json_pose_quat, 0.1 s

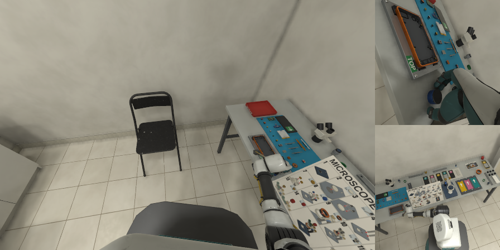R 425 -461 18, -18 -18 -97, 70 -72 0, 47, tips 15 16 124, 23 78 125, 6 78 125, -9 40 66, -22 39 60. Base. Camera 69 4 783, 65 7 -76, 10 -99 0
{"arm": {"position": [0.425, -0.461, 0.018], "rotation": [0.050, 0.919, 0.373, -0.118], "gripper": 0.047, "thumb": [0.015, 0.016, 0.124], "index": [0.023, 0.078, 0.125], "middle": [0.006, 0.078, 0.125], "ring": [-0.009, 0.040, 0.066], "little": [-0.022, 0.039, 0.060]}, "base": [0.000, 0.000, 0.000]}

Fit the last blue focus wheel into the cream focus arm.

{"arm": {"gripper": 0.041, "thumb": [0.015, 0.021, 0.124], "index": [0.023, 0.073, 0.125], "middle": [0.006, 0.073, 0.125], "little": [-0.021, 0.039, 0.060]}}
